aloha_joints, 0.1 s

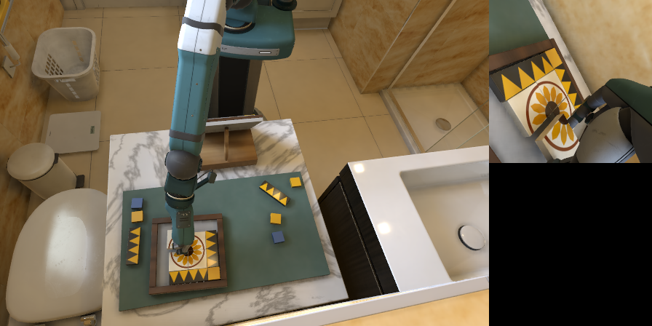R joints 10 55 81 5 -31, 738 -122 59, 4 -32 -95, 97 24 -4, 29, tips 14 16 124, 16 75 125, 7 45 63. Torso joints 571. Base. Camera 936 -12 822, -49 7 -87, -1 100 9
[0.172, 0.967, 1.412, 0.093, -0.535, 0.31, 0.014, 0.016, 0.124, 0.016, 0.075, 0.125, 0.007, 0.045, 0.063, 0.571, 0.000, 0.000, 0.000]

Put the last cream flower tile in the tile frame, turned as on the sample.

[0.171, 0.974, 1.408, 0.090, -0.546, 0.15, 0.014, 0.023, 0.123, 0.016, 0.068, 0.124, 0.007, 0.045, 0.063, 0.571, 0.000, 0.000, 0.000]
